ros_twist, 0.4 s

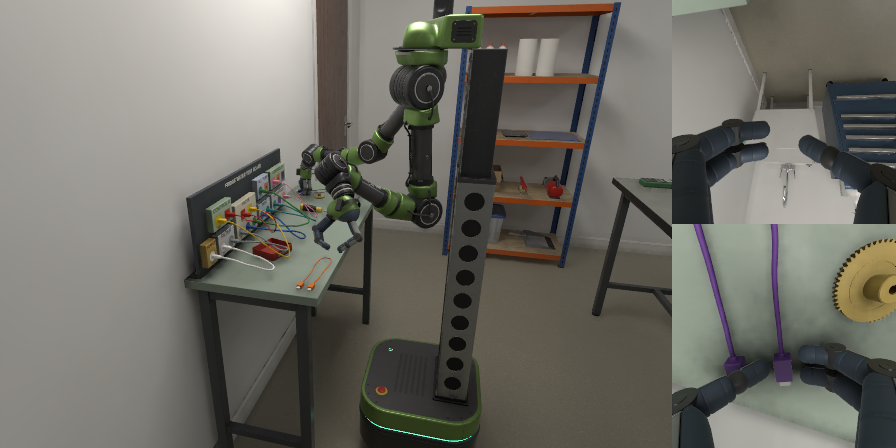R 667 -471 861, 9 6 -99, -58 82 0, 26, tips 0 -22 129, 12 21 130, -12 22 130. L 252 517 1050, 13 58 -80, -98 21 -1, 26, tips 0 22 130, 12 -21 130, -12 -21 130. Base. Camera -20 1518 1544, 23 -90 -37, -97 -25 0

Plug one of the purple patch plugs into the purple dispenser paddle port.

right_twist: {linear: {x: 0.000, y: -0.001, z: -0.001}, angular: {x: 0.00, y: 0.00, z: 0.00}}
right_gripper: {position: 0.014}
right_thumb: {thumb_x: 0.000, thumb_y: 0.010, thumb_z: 0.003}
right_index: {index_x: 0.000, index_y: -0.013, index_z: 0.000}
right_middle: {middle_x: 0.000, middle_y: -0.025, middle_z: 0.000}
left_twist: {linear: {x: 0.000, y: 0.000, z: 0.000}, angular: {x: 0.00, y: 0.00, z: 0.00}}
left_gripper: {position: 0.027}
left_thumb: {thumb_x: 0.000, thumb_y: 0.000, thumb_z: 0.000}
left_index: {index_x: 0.000, index_y: 0.000, index_z: 0.000}
left_middle: {middle_x: 0.000, middle_y: 0.000, middle_z: 0.000}
cmd_vel: {linear: {x: 0.000, y: 0.000}, angular: {z: 0.000}}
